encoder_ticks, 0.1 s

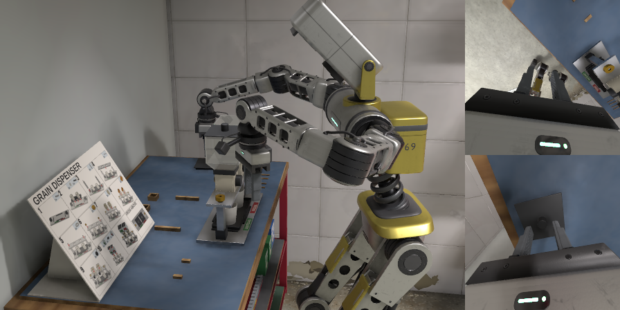R joints 99 65 -120 57 -74 73 -1, 463 -556 849, 0 0 -100, 18 98 0, 40. L joints 116 62 -96 118 -72 98 -107, 367 247 1031, 1 0 -100, 28 -96 0, 34. Torso joints 369. Base. Camera 482 1583 1628, -5 -94 -35, -100 6 -3
3171,2782,678,2693,1206,2884,2040,40,3365,2748,951,3386,1231,3167,830,34,369,0,0,2048

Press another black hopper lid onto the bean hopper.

3171,2782,678,2693,1206,2883,2041,40,3349,2866,929,3408,1179,3174,732,34,369,0,0,2048
